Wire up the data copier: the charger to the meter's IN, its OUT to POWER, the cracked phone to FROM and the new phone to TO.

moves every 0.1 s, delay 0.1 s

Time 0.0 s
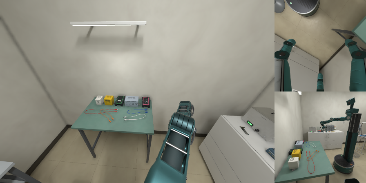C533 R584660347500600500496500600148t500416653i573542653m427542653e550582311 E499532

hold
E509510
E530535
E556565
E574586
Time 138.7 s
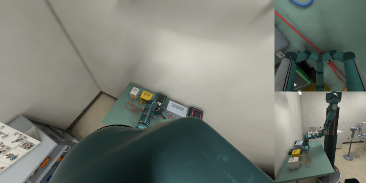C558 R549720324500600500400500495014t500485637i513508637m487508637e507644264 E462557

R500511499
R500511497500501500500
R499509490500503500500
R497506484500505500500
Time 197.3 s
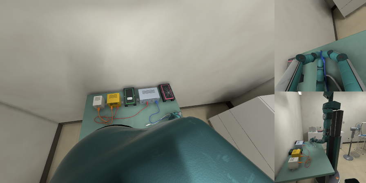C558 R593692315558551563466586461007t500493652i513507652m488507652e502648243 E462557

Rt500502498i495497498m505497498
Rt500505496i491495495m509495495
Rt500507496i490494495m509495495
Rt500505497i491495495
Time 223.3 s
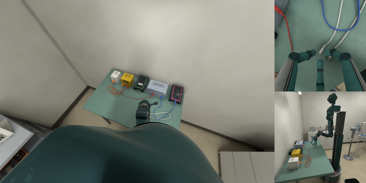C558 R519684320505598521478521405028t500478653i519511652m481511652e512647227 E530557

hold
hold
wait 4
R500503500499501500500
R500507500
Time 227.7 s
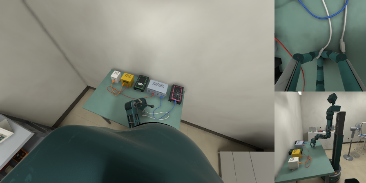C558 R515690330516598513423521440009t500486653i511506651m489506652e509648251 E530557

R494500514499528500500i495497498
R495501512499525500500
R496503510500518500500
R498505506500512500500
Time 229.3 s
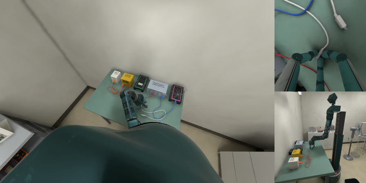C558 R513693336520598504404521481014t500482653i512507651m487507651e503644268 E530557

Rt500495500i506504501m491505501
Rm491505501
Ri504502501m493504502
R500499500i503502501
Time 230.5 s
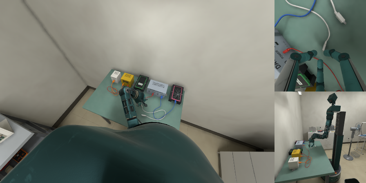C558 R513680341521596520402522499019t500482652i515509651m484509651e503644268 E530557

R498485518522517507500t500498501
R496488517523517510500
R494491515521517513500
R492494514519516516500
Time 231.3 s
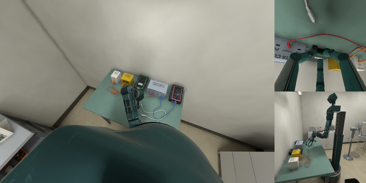C558 R506674354502580561417468545022t500480653i516509653m483510652e505644267 E530557

R487503505508515525500
R487503503506515526500
R488503501504515527500
R488503500502515527500
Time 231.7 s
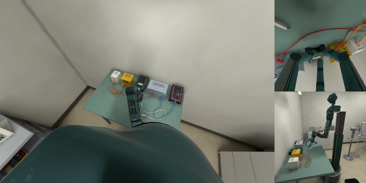C558 R500675356488572569447437557022t500480653i516509653m483510652e508645265 E530557

R488503499500515527500
R489502497498515527500
R491502496497515526500
R492501495496514526500
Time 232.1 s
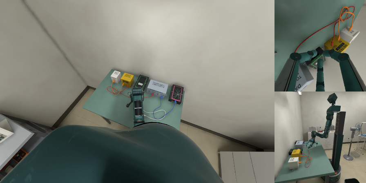C558 R495676355477566571488425566022t500480653i516509653m483510652e510646263 E530557

R493500494494514527500
R494499493493515527500
R496499493492515526500
R498498493492515525500
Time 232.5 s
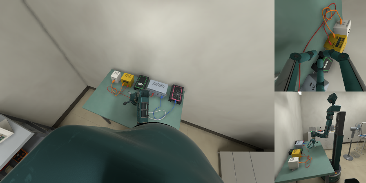C558 R493675352468563571531436571022t500480653i516509653m483510652e513646260 E530557

R499497492491515525500
R500497491490514525500
R502497491489514525500
R505497491489514525500
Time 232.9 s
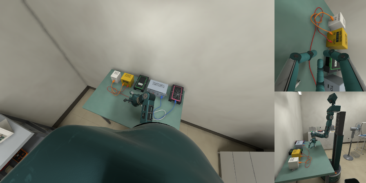C558 R493674348461561569564464568022t500480653i516509653m483510652e515647257 E530557

R507497491488515524500
R508497490487515524500
R510498490487514524500
R511499489487514523500
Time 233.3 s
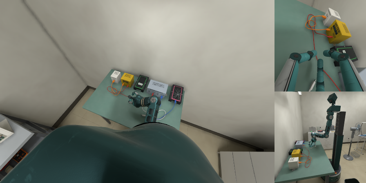C558 R496673344455559567584502555022t500480653i516509653m483510652e516647253 E530557

R513500489486514523500
R514501488486514523500
R516502488486515523500
R516503487485515522500
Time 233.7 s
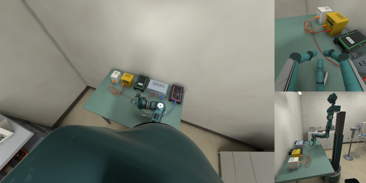C558 R502673339449557565586540532022t500480653i516509653m483510652e516648249 E530557

R517506486485514522500
R518508485485514522500
R518510484484514522500
R517512482483514522500
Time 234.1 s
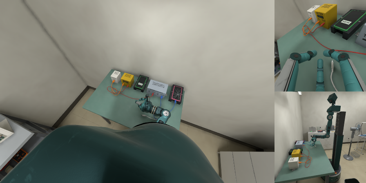C558 R509676333444554563571570502022t500480653i516509653m483510652e515648245 E530557

R517515481483515521500
R515516481484514520500
R512516483486512518500
R509513486488509514500
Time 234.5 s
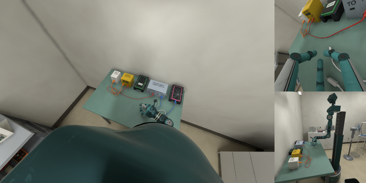C558 R516682325441552562545585472022t500480653i516509653m483510652e512648241 E530557

R506509491492506509500
R503505495495503504500
R501502498498501501500
hold
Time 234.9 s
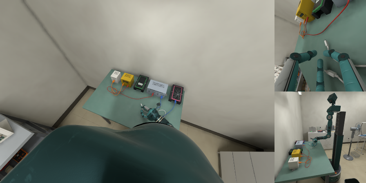C558 R517685323439552561536586463022t500480653i516509653m483510652e511648240 E530557

hold
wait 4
R500498502
R499496505500501500500
R499495511
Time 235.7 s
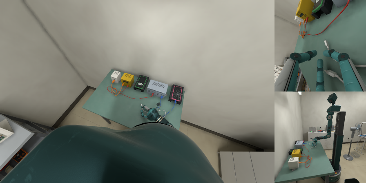C558 R517684324440552561536586463022t500480653i516509653m483510652e511648240 E530557

R498497516500501500500
R498503519
R497511519501502500500
R498516516
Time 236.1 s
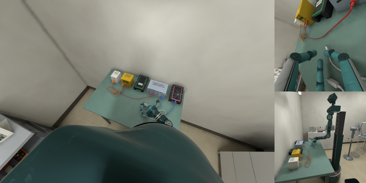C558 R516685331441551562535586463022t500480653i516509653m483510652e514648243 E530557

R498517511
R499514506
R499511504
R499507502
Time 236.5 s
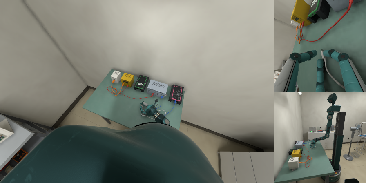C558 R515692334441551563535586463022t500480653i516509653m483510652e517648247 E530557

R500504501
hold
Ri501501500
Rt500505500i496498500m503498500
hold
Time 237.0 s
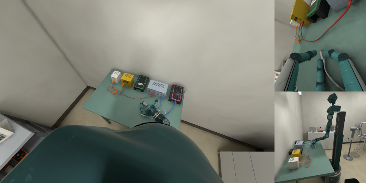C558 R516692335441551563535586463020t500480653i515509652m484509652e517648248 E530557

Rt500505500m503498501
R499502500t500505500i496498500m503498501
Rt500505500i496498500m503498500
Rt500505500i501500500m499501500
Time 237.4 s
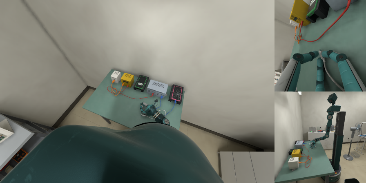C558 R515692335441551563535586463009t500487653i512507653m489507653e517648247 E530557

Rt500505500
Rt500505500
Rt500501499i497499499m502499499
Rt500503497i493496497m506497497
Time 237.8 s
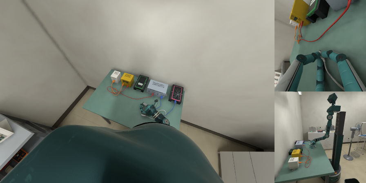C558 R515692335441551563535586463006t500493653i512507652m488507652e517648247 E530557

Rt500506496i489494495m510494495
Rt500507496i489493494m511494494
Rt500505497
hold
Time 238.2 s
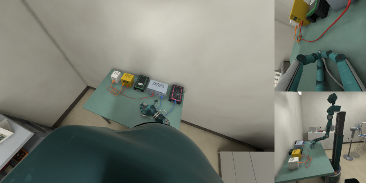C558 R515692335441551563535586463002t500495651i510506652m490506651e517648247 E530557

hold
R500501500
Rt500504498i489494494
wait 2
R500499500t500509495i483490489m516491490
R500496501t500516491i475486482m524487483
R500490503501501499500t500515490i475486481m524486482
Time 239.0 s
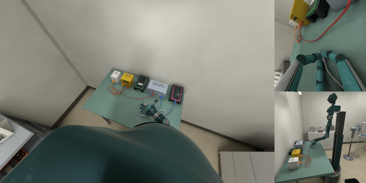C558 R515692335441551563535586463001t500496650i510506652m490506651e517648247 E530557

R501483506502502497500t500514491i475486481m524486482
R502477513504504494500
R503472522507507490500i475486481
R501471532508511485500i474486481
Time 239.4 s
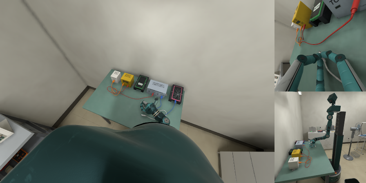C558 R516685339448552567539585464000t500497650i509505652m491505651e514648244 E530557

R499472538508515481500
R494478536507518479500
R491485530505519478500
R488494521503520476500t500512492i474486480m525487482
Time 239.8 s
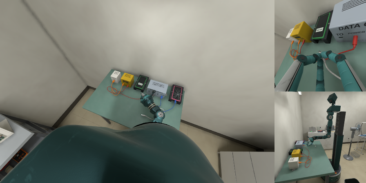C558 R515674354479555581553576463000t500497650i509505652m491505651e511648240 E530557

R486500514503519476500
R482505508503514477500i474486480m525487482
R480506504504510478500i474487480m525487482
R487505501504509481500i474487480m525487482
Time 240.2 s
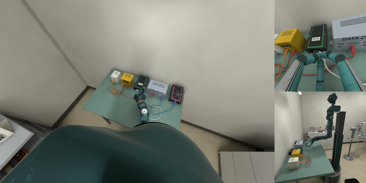C558 R510674360517552584566557452000t500497650i509505652m491505651e512648237 E530557

R496504498504510484500i474487480m525487482
R505502499504512486500i474487480m525487482
R506502501504513486500i474487480m525488482
R497505505504510483500t500512493i474487480m525488482
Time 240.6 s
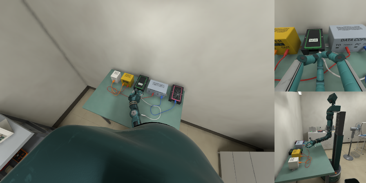C558 R510676359541540582570544444000t500497650i509505651m491505651e512648240 E530557

R486509507502506479500i473487480m525488482
R481513511497505475500i473487480m525488482
R482517514493506474500i473487480m526488482
R486518516490506476500i473487479m526488481
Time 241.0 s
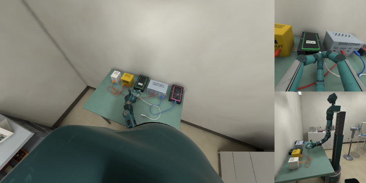C558 R505679363559523577574521437000t500497650i509505652m491505651e507648252 E530557

R491517516489505480500i473487479m526488481
R495513512491504486500i473487479m526488481
R497508508494502492500i473487479m526488481
R499504503496501497500i473487479m526488481
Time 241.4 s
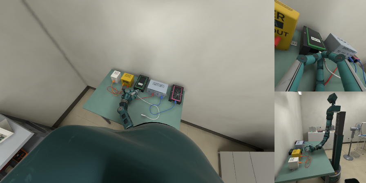C558 R501685368569515570572493431000t500497650i509505651m491505651e500645263 E530557

Ri473487479m526488481
R500500500i473487479m526488481
Rt500511493i473488479m526488481
Ri473488479m526488481
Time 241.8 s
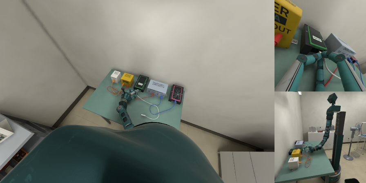C558 R501686369570516570571490430000t500497650i509505651m491505651e500644264 E530557

Ri473488479m526488481
Ri473488479m526489481
Ri473488479m526489481
Ri473488479m526489481
Ri472488479m526489481
Ri472488479m526489481
R500500501501500500500i472488479m526489481
R501500503i472488479m527489481
R502499504501501500500i472488479m527489481
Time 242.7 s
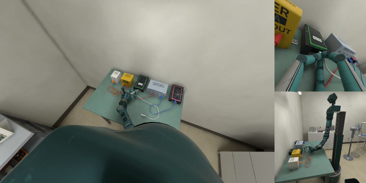C558 R501686369570515570571491430000t500497650i509505651m491505651e500644265 E530557

R503499505i472488479m527489481
R503500505i472488479m527489481
R502500506i472488479m527489481
R501500504i472488479m527489481
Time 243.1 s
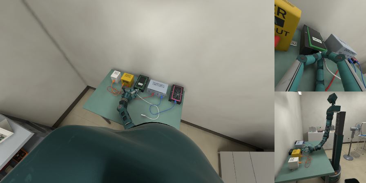C558 R502685371571515569571491430000t500497650i509505651m491505651e499643267 E530557

R502500502t500510494i472488479m527489481
R502500502i472488479m527489481
Ri472488479m527489481
R502500503i472488479m527489481
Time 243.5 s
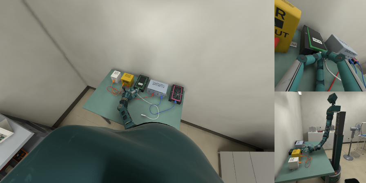C558 R503685372571515569571491430000t500497650i509505651m491505651e499643268 E530557

R502500505i472488479m527489481
R503499508i472488478m527489480
R505499510i472488478m527489480
R506499511i472489479m527490481
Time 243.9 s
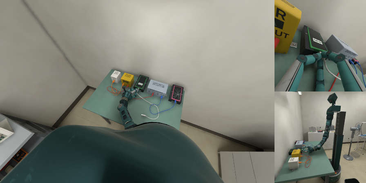C557 R503685374571515569571491430000t500497650i509505651m491505650e499643270 E530557

R506499511i472489480m526490482
R506499510501500500500t500514490i476486483m523487484
hold
hold
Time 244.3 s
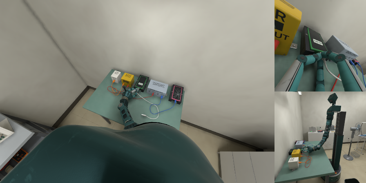C557 R504685375571514569571491430000t500498649i509505651m491505650e499642271 E530557

hold
hold
R503499505
R502500502
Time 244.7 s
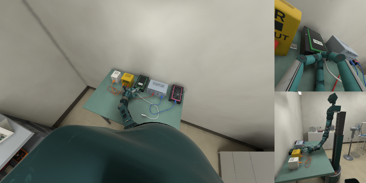C557 R503685375571514569570492430000t500498649i509505651m491505650e499642271 E530557

R501500499
R500500497
R500500497
R499500498
